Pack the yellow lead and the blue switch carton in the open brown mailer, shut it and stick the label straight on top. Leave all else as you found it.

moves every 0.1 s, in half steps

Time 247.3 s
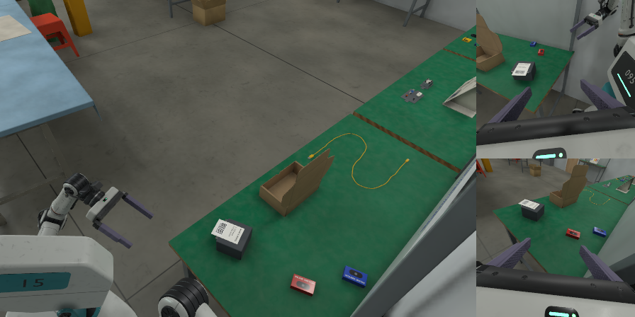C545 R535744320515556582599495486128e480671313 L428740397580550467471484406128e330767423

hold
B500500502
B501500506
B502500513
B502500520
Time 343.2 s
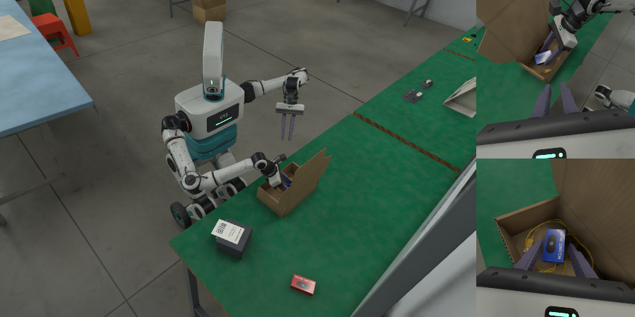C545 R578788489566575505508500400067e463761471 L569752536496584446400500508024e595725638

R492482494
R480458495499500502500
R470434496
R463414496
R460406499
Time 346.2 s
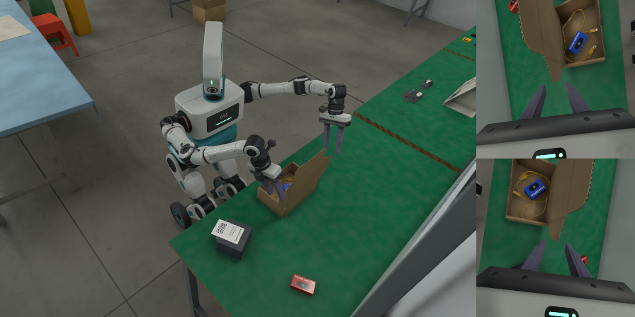C545 R549741441540591493566466433051e464720472 L616741507506591460434534567050e591714597

R517536495 L505536482
R518540497500500500493 L505538480500502500494
R513536503 L500538485
R506532507500502500479 L495532495498500499480
R494524514 L488526508
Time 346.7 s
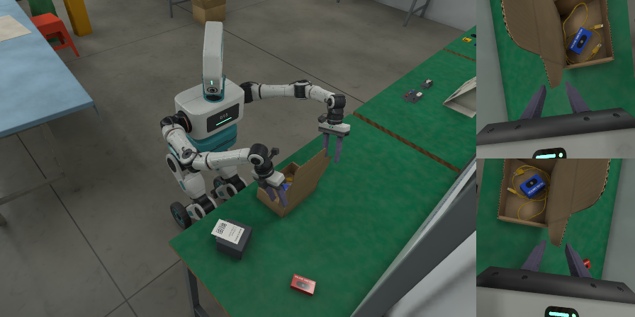C545 R553751441540591493565466432048e465725471 L617751503506591460435534568049e593719596

R486520523500500500472 L482518516500500500471
R483516521 L478516517
R488516516 L481516514
R494510508
R497504503 L498504501
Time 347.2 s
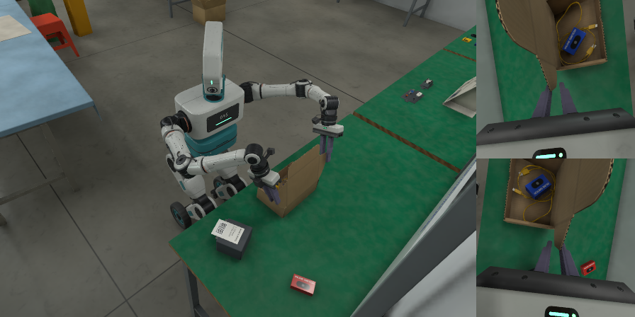C545 R550755446540591493565466432020e459730468 L612755506506591460435534568021e595721602

hold
L498500501
hold
hold
R500500500500500500480 L500500500500500500479
hold
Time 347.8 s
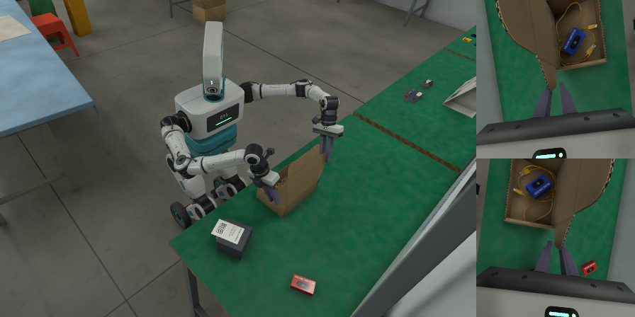C545 R550755446540591493565466432020e459730468 L612756506505591460435534568021e595721602

hold
hold
hold
hold
hold
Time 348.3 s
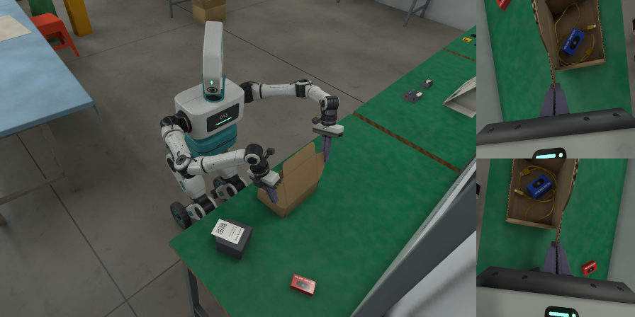C545 R550755446540592493565467432002e459730468 L612756507505591460435533568002e595721602

hold
R496504501503510495500 L492502502497486503500
R493506504506522492500 L485504504493472506500
R489506505510532491500 L476504505490464509500
R490506507512538490500 L470506504491458511500
